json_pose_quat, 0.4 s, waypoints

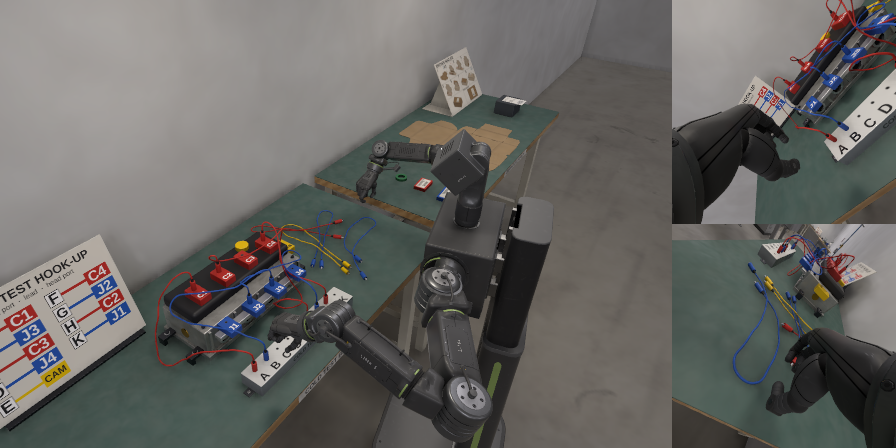R 462 -460 81, 0 0 -100, 32 95 0, 19, tips 14 17 90, 14 61 92, 5 37 63, -8 33 55, -18 33 50. L 380 428 235, 30 12 -95, -92 29 -25, 15, tips 12 -20 104, 13 -58 105, 5 -36 62, -8 -34 56, -18 -33 50. Base. Camera -22 1124 1137, 30 -76 -58, -93 -37 1
{"right": {"position": [0.462, -0.460, 0.081], "rotation": [0.001, 0.162, 0.987, 0.001], "gripper": 0.019, "thumb": [0.014, 0.017, 0.090], "index": [0.014, 0.061, 0.092], "middle": [0.005, 0.037, 0.063], "ring": [-0.008, 0.033, 0.055], "little": [-0.018, 0.033, 0.050]}, "left": {"position": [0.380, 0.428, 0.235], "rotation": [0.156, -0.593, 0.788, -0.042], "gripper": 0.015, "thumb": [0.012, -0.020, 0.104], "index": [0.013, -0.058, 0.105], "middle": [0.005, -0.036, 0.062], "ring": [-0.008, -0.034, 0.056], "little": [-0.018, -0.033, 0.050]}, "base": [0.000, 0.000, 0.000]}

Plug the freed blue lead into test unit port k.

{"right": {"position": [0.462, -0.459, 0.080], "gripper": 0.020, "thumb": [0.014, 0.017, 0.091], "index": [0.014, 0.062, 0.093], "ring": [-0.008, 0.034, 0.055], "little": [-0.018, 0.033, 0.049]}, "left": {"position": [0.379, 0.429, 0.235], "rotation": [0.156, -0.594, 0.788, -0.042], "ring": [-0.008, -0.034, 0.055], "little": [-0.017, -0.032, 0.048]}}
